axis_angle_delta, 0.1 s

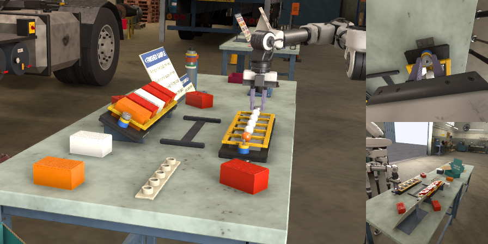R 558 -105 57, 0 1 -100, -100 -4 0, 24. Base. Camera 464 1582 427, 20 -95 -25, -98 -21 4

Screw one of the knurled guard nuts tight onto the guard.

position: 0.0 0.0 0.0; rotation: 0.00 0.00 -1.00 24.0; gripper: 3.4
base: 0.0 0.0 0.0
